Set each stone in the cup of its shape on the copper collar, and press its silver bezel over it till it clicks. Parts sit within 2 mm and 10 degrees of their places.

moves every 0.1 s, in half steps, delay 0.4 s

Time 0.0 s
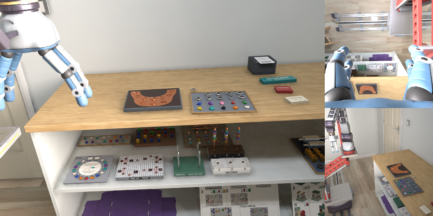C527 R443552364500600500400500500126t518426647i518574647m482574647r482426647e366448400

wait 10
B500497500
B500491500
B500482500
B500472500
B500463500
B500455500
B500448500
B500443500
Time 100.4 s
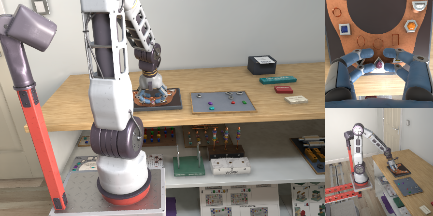C527 R484626516500594534600500499017t518482630i518515629m482518630r482482630e464503427

R500476500t500502499i500497499m500491496r500509496
R500478500i500497499m500490496r500510496
R500488500500498500500t500502499i500497499m500489495r500511495
R500494500500496500500i500497498m500489494
R500500500t500502500m500488494r500512494
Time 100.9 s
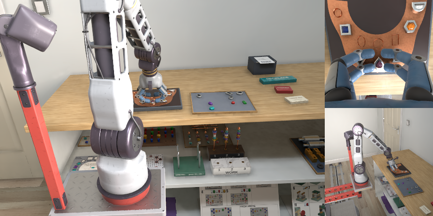C527 R484624516500594534600500499010t518485628i518511628m482518630r482482630e463503426

R500508500t500502500i500498499m500487494
R500514500m500487493
R500510500
Rr500513493
hold
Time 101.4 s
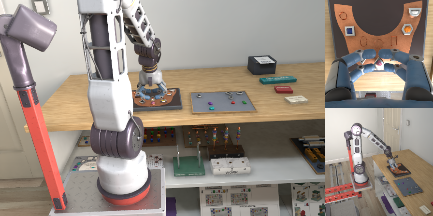C527 R484622516500594534600500500003t518488627i518507625m482517631r482482630e463503424

hold
R500504500
R500508500500500498500
R500510500
R500510500
R500512500
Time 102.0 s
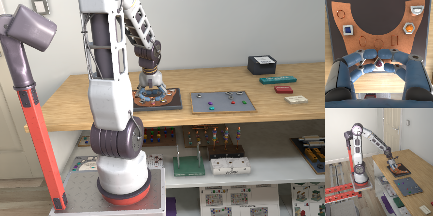C527 R484623516500594534600500500001t518489627i518506625m482517631r482482630e463503426

R500514500
R500516500
R500522500r500513494
R500522500r500513495
R498516499m500488496
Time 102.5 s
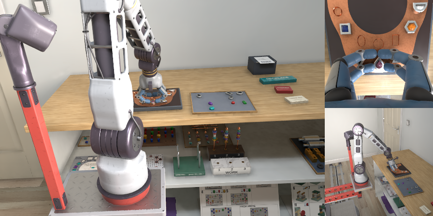C527 R484626516500594534600499500001t518489627i518506625m482517631r482482630e464503427

R498502499
R498490499
R500490500
Rm500487494
Rm500487493
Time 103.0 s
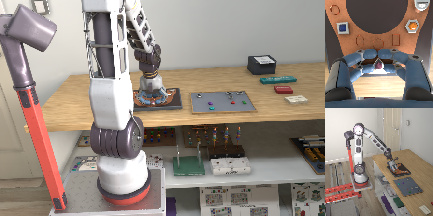C527 R484627516501594534600499500001t518489627i518506625m482517628r482481628e464503429

hold
Rt500499500
R500498502t500497501i500504502m500491495r500509495
Rt500493502i500511504m500499498r500501498
R500490500t500490503i500515505m500504500r500496500
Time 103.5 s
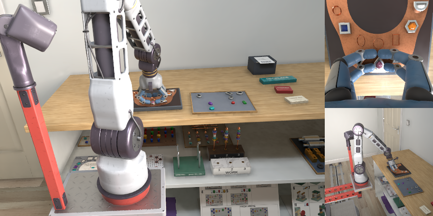C527 R484626516500594534600500500001t518489627i518506625m482517631r482483631e464503427

R504478501m500505500r500495500
R529466499
R560462500
R593474501500498500500
R613490500i500501500
R621500501
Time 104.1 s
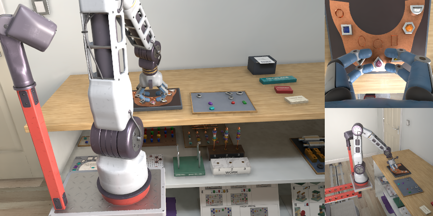C527 R486622516500594534600499500026t518478630i518520630m482521631r482479631e463503425

R621500501
R621502501498498500500
R621502501
R621502501500498498500
R621500499
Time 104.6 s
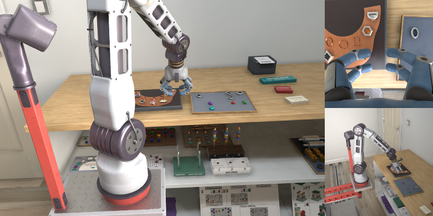C527 R516618515499594534600500502028t518478631i518522631m482522631r482478631e470504432

R621500501
R621502501500500498500
R621514501500498498500
R617528499
R601536501
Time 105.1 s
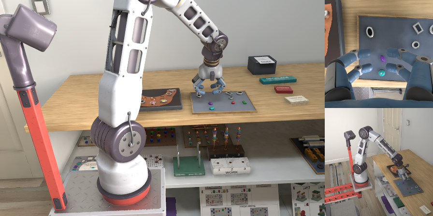C527 R549618515498594534600501504028t518478631i518522631m482522631r482478631e488509443

R580534500
R549528501
R523520501
R506510501
hold
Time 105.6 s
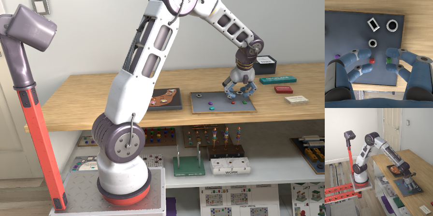C527 R576624514498594533600500505028t518478631i518522631m482522631r482478631e506517449

hold
hold
R500510500t500504500i500497500m500496500r500503500
R500518500t500505500i500495500m500495500r500505500
R500514500i500495500m500495500r500505500
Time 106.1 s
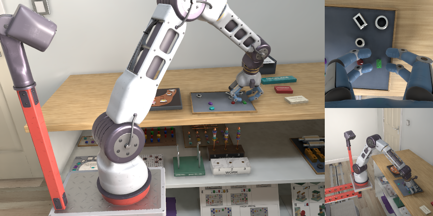C527 R581628514499594534600500504028t518478631i518522631m482522631r482478631e512521451

Rt500503500i500495500m500495500r500505500
Rt500502500i500495500m500495500r500505500
Rt500502500i500495500m500495500r500505500
Rt500503500i500495500m500495500r500505500
Rt500504500i500495500m500495500r500505500
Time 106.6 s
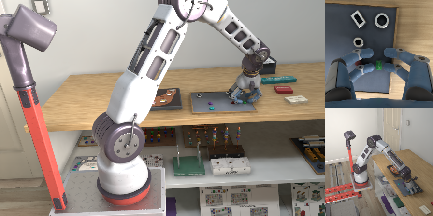C527 R581630514499594534600500504018t518483631i518517631m482517631r482483631e513522452

Rt500504500i500495500m500495500r500505500
Rt500504500i500495500m500500499r500500499
Rt500504500i500495500m500500499r500500499
R500498500t500504500i500496500
R500486500t500504500
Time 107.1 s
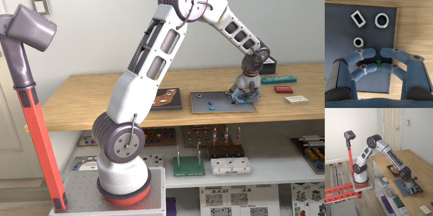C527 R581630514499594534600500504007t518487631i518510631m482511631r482488631e513522452

R494472501t500505500
R470462505t500501499i500496498m500497499r500503499
R443458509t500501498i500495497m500495498r500504498
R415460514t500501498r500504499
R397470518
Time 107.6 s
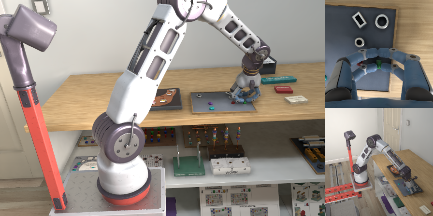C527 R581628514499594534600500504000t518493631i518506631m482511631r482488630e512521451

R391484517500502502500m500499500
R391494517
R391498517
R391500517500502500500
R391500517i500497498
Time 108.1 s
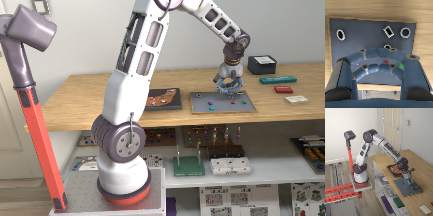C527 R560619518499594534600499504000t518492631i518505631m482507629r482492629e498513448

R391500517
R391500517
R392500519500502502500
R392500519
R395502516t500501499
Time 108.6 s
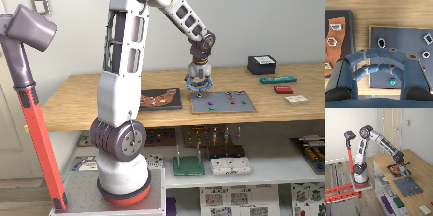C527 R530618523500594534600499502000t518492631i518505631m482507629r482492629e481507443

R411516513
R430528510
R459530508
R482522502
R494512501
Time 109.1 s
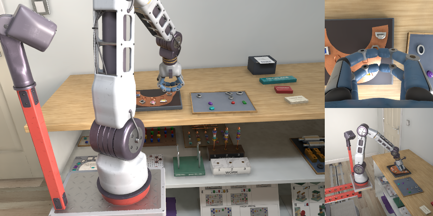C527 R499620529500594534600499501000t518492631i518505631m482507629r482492629e469505438

R498504500i500498498
hold
hold
R500494500t500501499
R504488499t500497499i500503499m500503500r500497500
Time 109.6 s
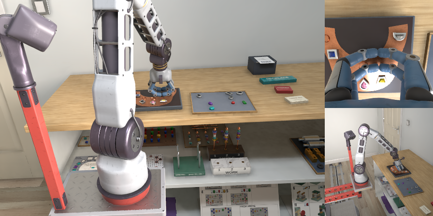C527 R493625530500594534600500501000t518492631i518505630m482507629r482492629e469505441

R528474496t500490501i500512500m500509501r500491501
R555464491t500487501i500516501m500513501r500488501
R583472487r500490501
R601490485
R609500483
R609500483
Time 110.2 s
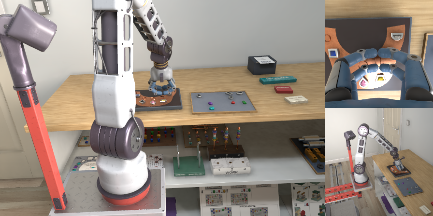C527 R498621529499594534600500501010t518486631i518511630m482512630r482487630e469505438

R609500483500498498500t500501500
R609500483i500499500
R609502483
R609502483
R608500481
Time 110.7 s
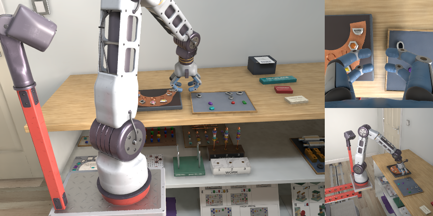C527 R522618525499594534600501502027t518478631i518521631m482520630r482480631e476506441

R609502483500498498500
R609514483
R605528484
R589536485500500500500
R571536490
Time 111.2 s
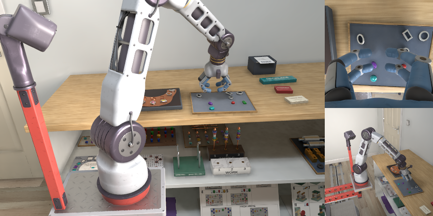C527 R555618519499594534600500503025t518479631i518520631m482520630r482479631e495512447

R543528492
R519520495
R508510498
hold
hold
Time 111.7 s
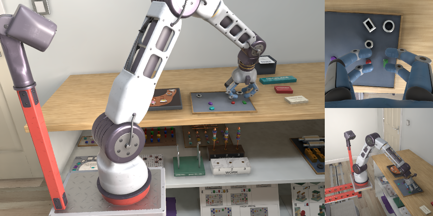C527 R578625515498594534600501504025t518479631i518520631m482520630r482479631e509519450

hold
R500510500t500504500i500496500m500497500r500504500
R500518500t500505500i500495500m500495500r500505500
R500514502i500495500r500505500
Rt500503500i500495500m500495500r500505500
R500500500t500503500i500495500m500495500r500505500
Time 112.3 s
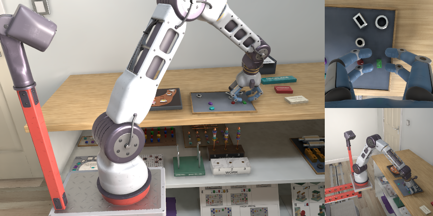C527 R581628514499594534600500504025t518479631i518520631m482520630r482479631e512521451

Rt500503500i500495500m500495500r500505500
Rt500504500i500495500m500495500r500505500
Rt500504500i500495500m500495500r500505500
Rt500504500i500495500m500500499r500500499
Rt500505499i500495500m500500499r500500499
